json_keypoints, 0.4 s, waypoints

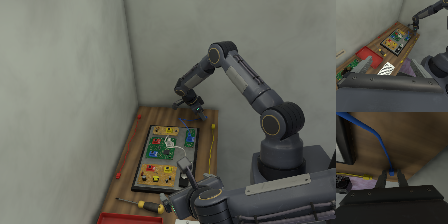R 231 -665 800, -44 -7 -89, 15 -99 0, 29. L 429 61 1166, 14 -78 -61, -96 -27 13, 110. Base. Camera 496 543 1778, -6 -79 -61, -99 12 -5
{"right": {"points": [283.6, -656.9, 907.7, 226.9, -640.5, 800.3, 234.2, -688.9, 800.3]}, "left": {"points": [412.6, 154.4, 1239.9, 366.9, 43.6, 1174.5, 491.1, 78.4, 1158.0]}, "base": [0.0, 0.0, 0.000]}

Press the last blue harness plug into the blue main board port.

{"right": {"points": [283.3, -656.3, 902.7, 229.1, -654.8, 795.2, 232.1, -674.6, 795.3]}, "left": {"points": [412.4, 154.8, 1239.8, 366.7, 44.0, 1174.5, 490.9, 78.8, 1158.1]}, "base": [-0.1, -0.2, 0.000]}
